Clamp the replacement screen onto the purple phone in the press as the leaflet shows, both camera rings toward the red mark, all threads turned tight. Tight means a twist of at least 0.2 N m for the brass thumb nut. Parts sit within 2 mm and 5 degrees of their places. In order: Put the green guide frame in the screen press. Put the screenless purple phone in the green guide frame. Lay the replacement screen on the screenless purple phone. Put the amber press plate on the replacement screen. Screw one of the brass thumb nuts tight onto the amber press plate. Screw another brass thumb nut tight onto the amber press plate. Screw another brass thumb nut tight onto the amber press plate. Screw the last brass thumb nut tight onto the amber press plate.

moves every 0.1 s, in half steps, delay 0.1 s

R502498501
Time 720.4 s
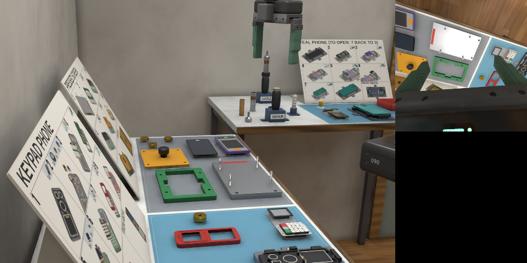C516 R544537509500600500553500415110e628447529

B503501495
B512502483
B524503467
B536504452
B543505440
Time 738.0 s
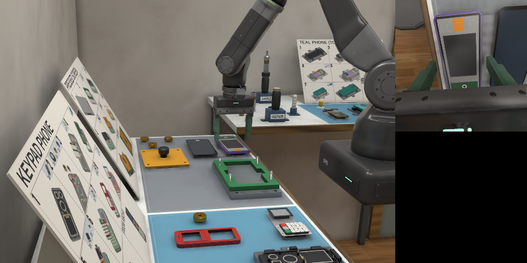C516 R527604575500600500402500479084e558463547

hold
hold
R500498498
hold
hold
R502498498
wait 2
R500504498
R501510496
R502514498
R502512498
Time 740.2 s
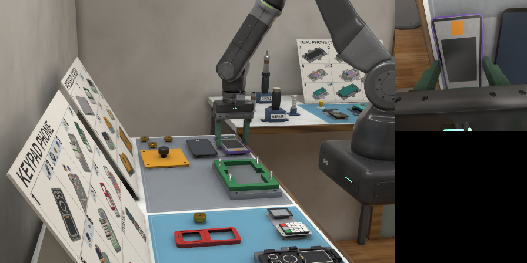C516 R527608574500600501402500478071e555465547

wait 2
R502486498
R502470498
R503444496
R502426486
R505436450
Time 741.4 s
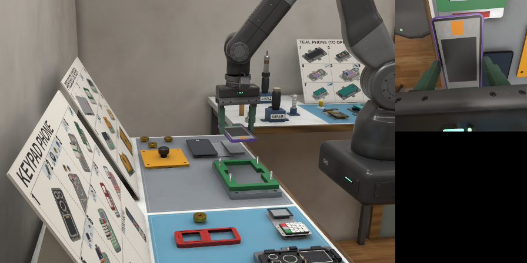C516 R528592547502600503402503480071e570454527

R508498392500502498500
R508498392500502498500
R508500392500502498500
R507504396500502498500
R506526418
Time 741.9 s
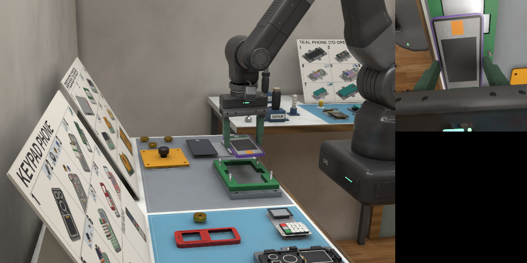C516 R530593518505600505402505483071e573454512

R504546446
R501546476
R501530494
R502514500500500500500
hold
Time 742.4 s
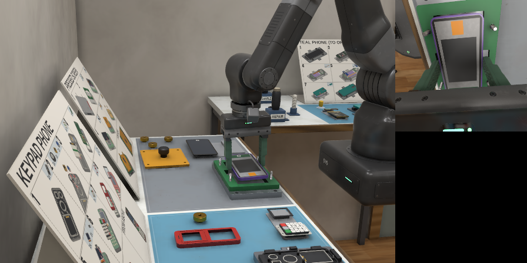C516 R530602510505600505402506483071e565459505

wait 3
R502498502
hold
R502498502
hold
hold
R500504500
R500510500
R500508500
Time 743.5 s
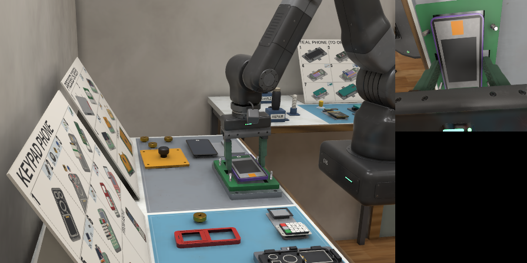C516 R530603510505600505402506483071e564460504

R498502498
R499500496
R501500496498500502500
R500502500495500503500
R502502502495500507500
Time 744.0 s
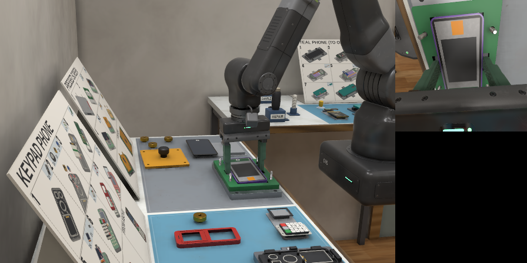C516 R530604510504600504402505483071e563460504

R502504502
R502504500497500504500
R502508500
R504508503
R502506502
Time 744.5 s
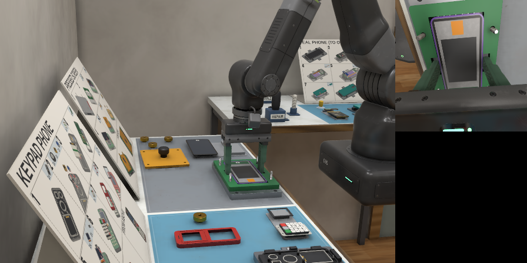C516 R530606510500600501402501482071e562461504

R502504502
hold
R502500500500500500500
R502500500
hold
R502500500500500500510
R502500500500500500503
hold
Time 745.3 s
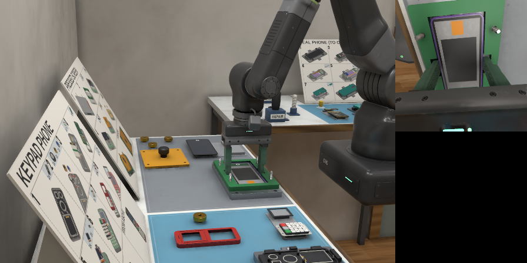C516 R530607510500600501402500482071e561461504

hold
hold
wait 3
R502494500
R502486500
R502474500
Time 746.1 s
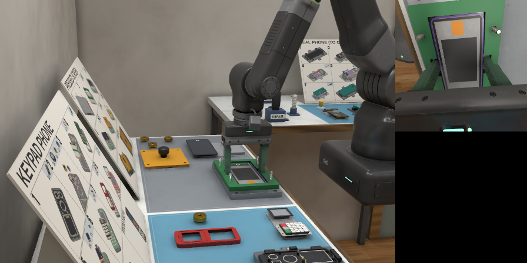C516 R530606510500600501402500482074e562460505

R499464504
R493446517
R487438536500500500510
R474456565
R463484588
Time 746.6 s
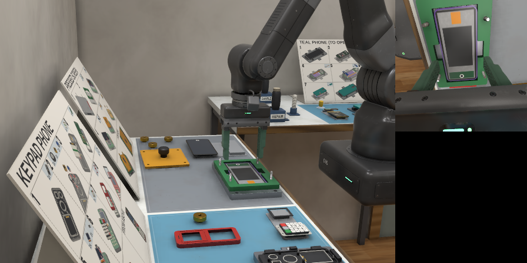C516 R528594516500600501402500482074e572454513

R458498597
R457500599
R457500599
R457500599
R460500597
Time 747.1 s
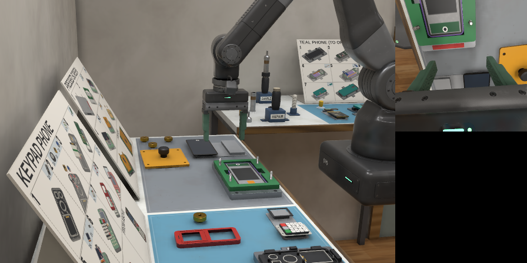C516 R516593542500600500402500482084e563457527

R460502597
R460506597
R462512592
R472536565500500502500
R487556534
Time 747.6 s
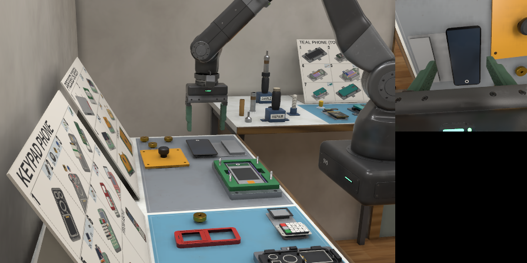C516 R505595568500600500402500482084e554465541

R496550512
R500530500
R502512498
hold
hold
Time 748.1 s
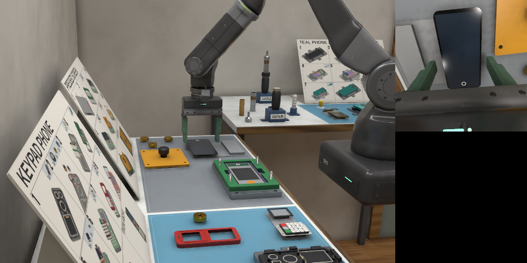C516 R504605571500600500402500482084e548470543

hold
hold
hold
R503498496
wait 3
R500504498
R501512496
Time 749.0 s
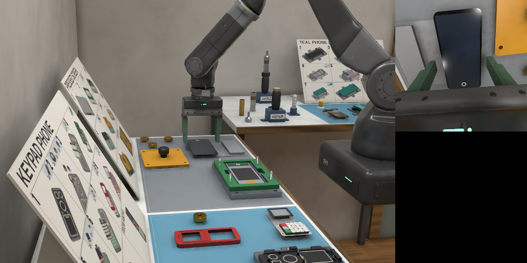C516 R504605570500600500402500482084e548470543

R501514496
R502510498
R502508498
R502506498
hold
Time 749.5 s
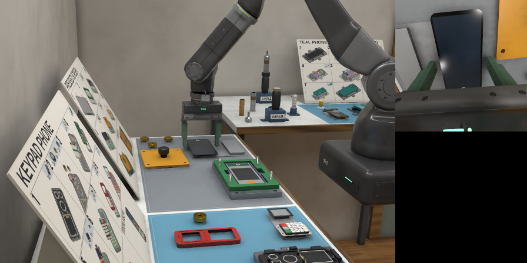C516 R504609570500600500402500482084e546472543

R502500500
R502500500500500500483
hold
hold
hold
hold
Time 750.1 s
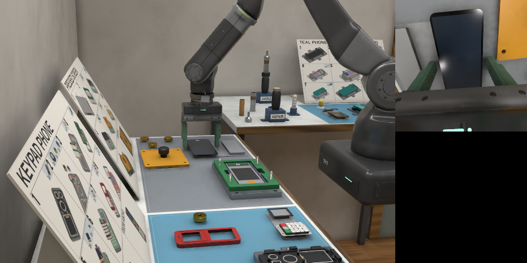C516 R504609570500600500402500482071e546472543

hold
hold
R502498498500500500495
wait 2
R502484498
R502468498
R503444496
R506426487
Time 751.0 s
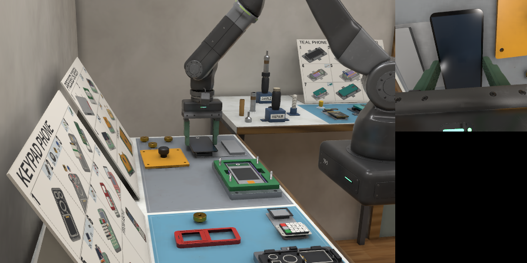C516 R504604570500600500402500483071e550468542

R523438455502500498500
R537464423
R544486405502500498500
R544496403501500496500
R547498402501500496500
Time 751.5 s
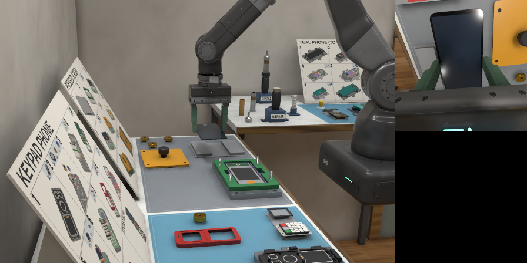C516 R512593553501600502402502483071e561459529

R547498402
R547498402500500498500
R547500402501500496500
R547500402
R544504405500500498500
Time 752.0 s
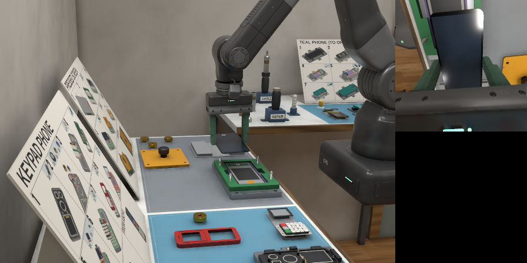C516 R524593526504600504402505483071e569455515

R535526426
R523546453
R509544477
R503530494
R502514500500500500500
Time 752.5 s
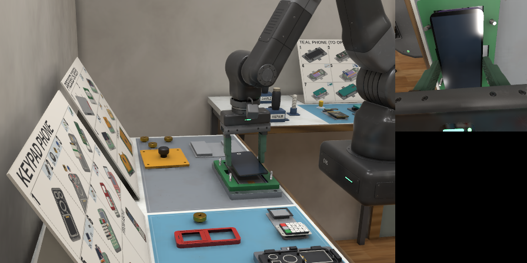C516 R530602511505600504402505483071e564459506

hold
hold
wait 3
R500500502
hold
hold
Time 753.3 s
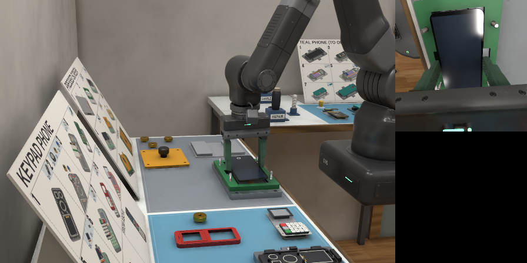C516 R530603512505600504402506483071e564459505

hold
R502504500
R502510500
R502508498
R500502498
R498500498
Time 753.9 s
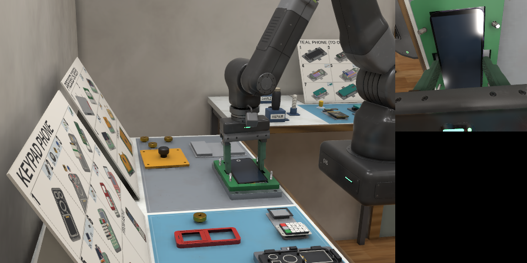C516 R530605511505600504402506483071e562460505

R498500498498500502500
R500502498495500505500
R502504500495500507500
R502504500495500505500
R502504500497500504500
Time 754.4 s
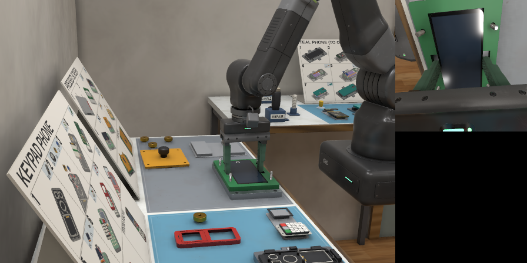C516 R530606511501600501402501483071e562461505

R502502502
R504502503
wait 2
R504502503500500500510
R504502503500500500503
hold
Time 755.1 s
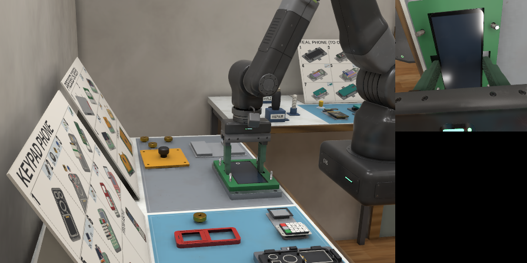C516 R530606511501600500402501483071e562461505

hold
R502502502500500502500
hold
hold
R502496502
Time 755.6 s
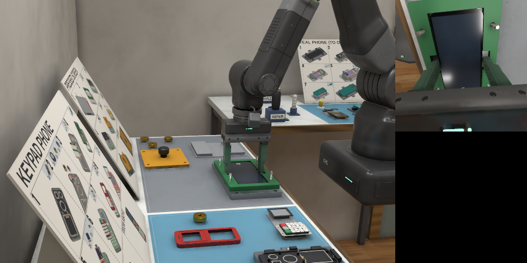C516 R530606511500600500402500483074e562460505

R502488502
R502474500
R498462502500498500472
R482448514500486500500
R461444531500468500500
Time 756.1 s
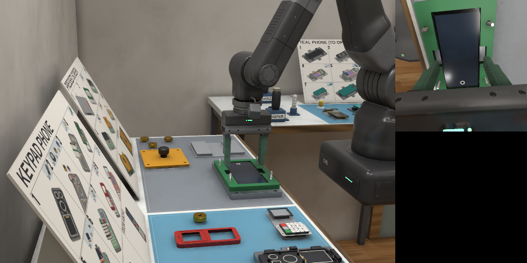C516 R528598512500600500402500478068e569456509

R437462547500446500500
R419488557500426500500
R410500562500412500500
R410500564502404500500
R412498564502400500500
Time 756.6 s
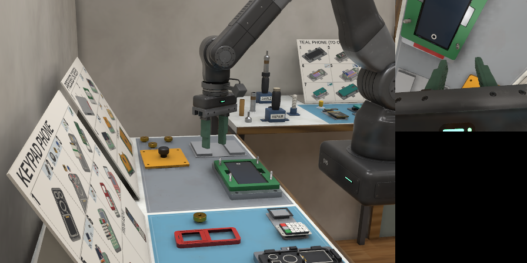C516 R506593528500600500440500420046e560459518

R414498562500402500500
R414500562500410502500
R414502562502420502500
R426512554502440502500
R441526542500462500500
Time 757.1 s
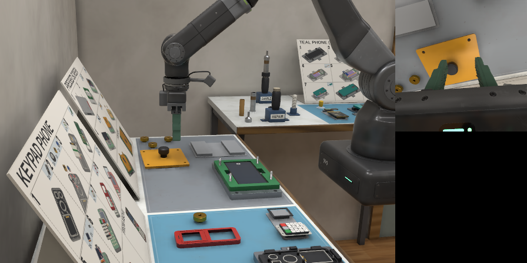C516 R483594544500600500514500401046e546470527

R466530525500482500500
R487526508502494502500
R500514500
hold
hold
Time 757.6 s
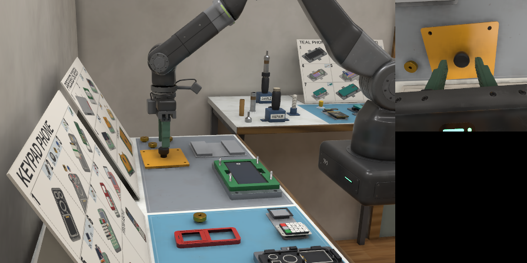C516 R478600548500600500522500403046e541475529

hold
hold
hold
R502498498
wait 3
R500504498
R498512498
R500522500
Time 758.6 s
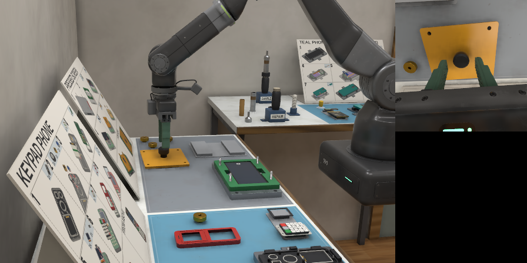C516 R478601547500600500522500402046e540476529

R502528500
R502522500
R502514498
R502508498
R502506498
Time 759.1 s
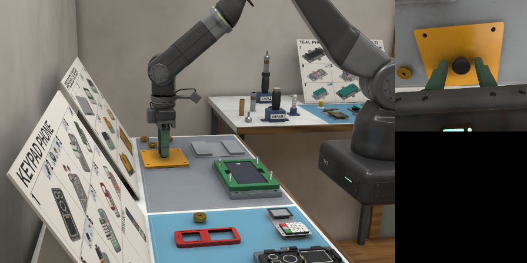C516 R478607547500600500522500402046e537479529

hold
hold
R502498500500500500475
hold
hold
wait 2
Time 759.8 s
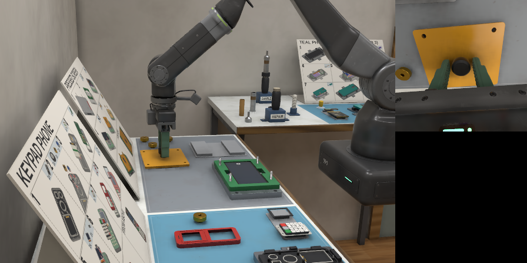C516 R478607547500600500522500402029e537479529

hold
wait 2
R502486500
R502470500
R502444498
R505422495
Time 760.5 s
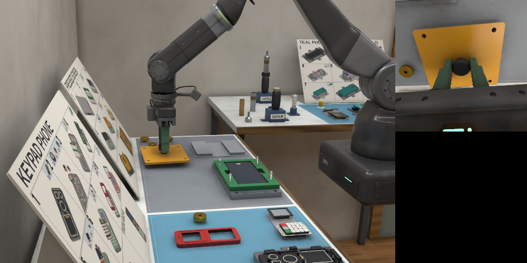C516 R478601548500600500522500402029e540475529

R529428480500502500500
R556448462
R576472446500502500500
R586490438
R588498436500502500500
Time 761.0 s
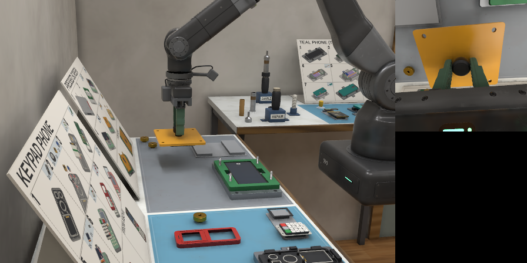C516 R493590537500600500520500402029e555463523

R588498438
R588498440498502498500
R588498438498502498500
R588498438500502500500
R588500440500502500500
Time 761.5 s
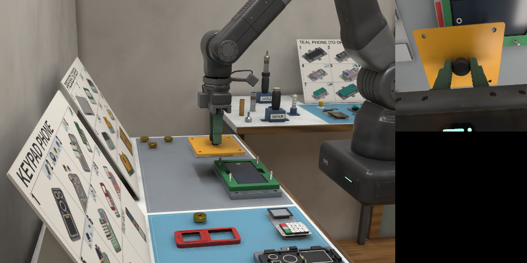C516 R517590519500600501518501402029e570455514

R576510448
R561520458
R536524477
R513524492
R502514498500502500500
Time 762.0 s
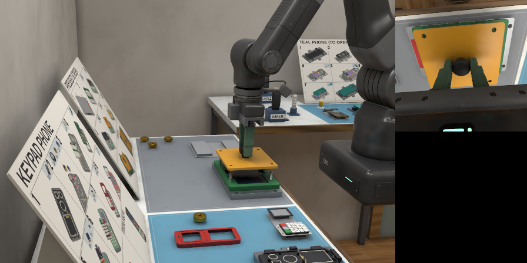C516 R530595510500600500518500402029e573454509

hold
hold
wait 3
R502498502
R500500502
R500500502
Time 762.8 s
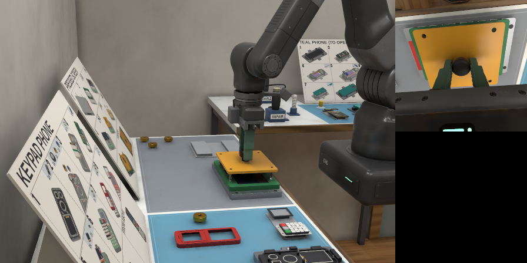C516 R530596510500600501517501401029e572454508

hold
hold
R502502500
R502506500
R502508500
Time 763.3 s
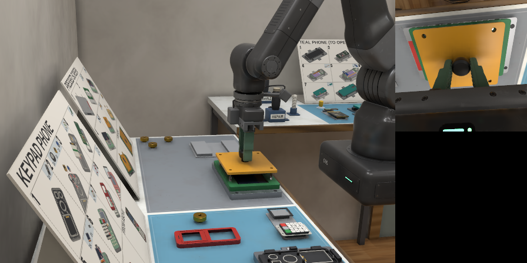C516 R530597510500600501517501401029e571455508

R502510500
R502514500
R502518502
R502514502
R500508500
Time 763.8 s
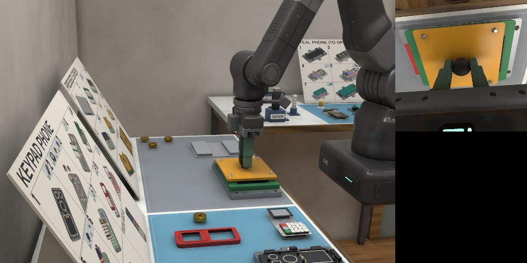C516 R530601510500600501517501401029e567457507

hold
R502500500
hold
hold
R502500500500498500515
hold
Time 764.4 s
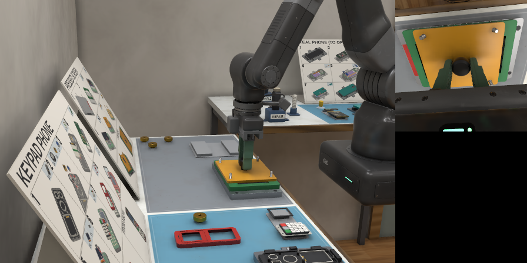C516 R530601510500600500518500402029e566458506

hold
hold
hold
hold
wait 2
R502488500
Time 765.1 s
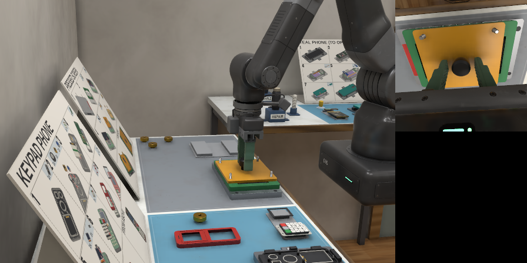C516 R530602510500600500518500402044e566458506

R500472498500500500494
R494454487
R486444470
R472460441
R461484418500502500500
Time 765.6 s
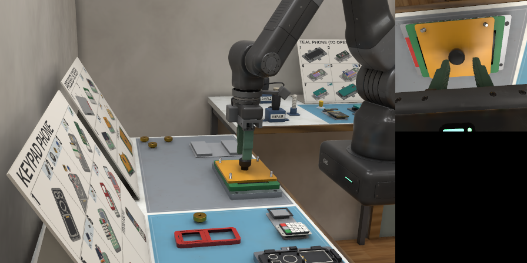C516 R528591505500600500518500402038e575453507

R455496407
R455498407
R455500407
R455500407
R457500407
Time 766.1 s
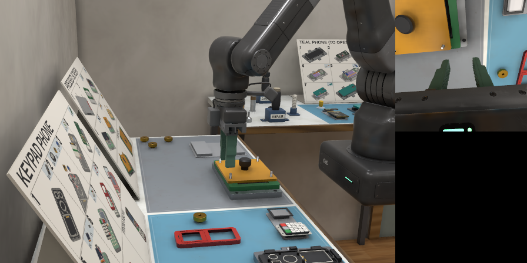C516 R515591480500600501517501401038e569460494

R457500409
R458512413
R463528422
R477548452
R490562482
